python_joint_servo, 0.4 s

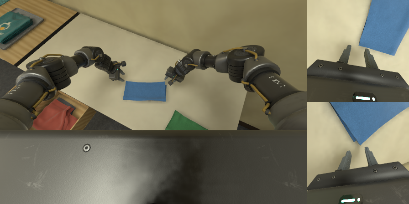R joints 66 12 -113 54 -33 -3 -25, 617 -109 236, 24 27 -93, 30 89 33, 41. L joints 59 19 -87 42 -46 -1 14, 637 212 239, 20 -29 -94, -98 1 -21, 41. Torso joints 945. Base. Head 0 66. Camera 110 1 996, 41 0 -91, 0 -100 0
right.servo_j([1.143, 0.206, -1.973, 0.949, -0.570, -0.057, -0.443])
right.gripper.move(0.041)
left.servo_j([1.022, 0.338, -1.518, 0.735, -0.804, -0.014, 0.248])
left.gripper.move(0.041)
torso.move(0.945)
base.move(0.000, 0.000, 0.000)
head.move(0.000, 1.151)

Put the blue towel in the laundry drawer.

right.servo_j([1.141, 0.336, -1.886, 1.170, -0.588, -0.236, -0.160])
left.servo_j([0.963, 0.453, -1.383, 0.957, -0.801, -0.185, 0.506])
left.gripper.move(0.044)
head.move(0.001, 1.150)
